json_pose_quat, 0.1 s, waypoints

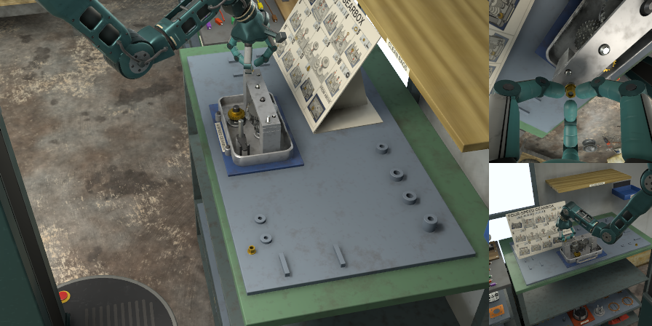R 530 217 1007, 0 0 -100, -98 -20 0, 17, tips 0 -17 137, 14 8 136, -15 8 136. Base. Camera 258 -1169 1941, 13 73 -66, 98 -19 -1
{"arm": {"position": [0.530, 0.217, 1.007], "rotation": [0.001, -0.775, 0.632, 0.000], "gripper": 0.017, "thumb": [0.000, -0.017, 0.137], "index": [0.014, 0.008, 0.136], "middle": [-0.015, 0.008, 0.136]}, "base": [0.000, 0.000, 0.000]}

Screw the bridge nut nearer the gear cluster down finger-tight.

{"arm": {"position": [0.530, 0.217, 1.009], "rotation": [0.000, -0.774, 0.633, 0.001], "gripper": 0.016, "thumb": [0.000, -0.015, 0.137], "index": [0.013, 0.007, 0.136], "middle": [-0.013, 0.007, 0.136]}}
